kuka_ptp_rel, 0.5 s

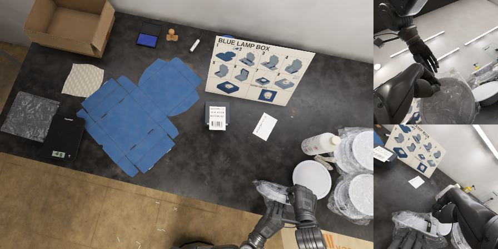R joints 102 22 -63 68 46 -85 45, 717 -156 210, 14 -2 -99, 98 -13 14, 0, tips 12 44 124, 22 49 125, 6 52 128, -12 47 122, -28 49 109. L joints 62 0 -59 85 -41 -42 73, 654 -156 151, 84 -36 -41, -38 16 -91, 0, tips 14 -45 124, 20 -53 126, 3 -47 126, -12 -47 122, -27 -49 109. Torso joints 170. Base. Camera 680 246 1113, 22 5 -97, 23 -97 0

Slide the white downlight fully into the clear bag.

R: PTP_REL {A1 -0.90, A2 3.04, A3 -0.52, A4 7.51, A5 0.74, A6 -2.60, A7 3.66}
L: PTP_REL {A1 -2.14, A2 0.57, A3 -0.72, A4 3.29, A5 -0.87, A6 -1.84, A7 -0.82}
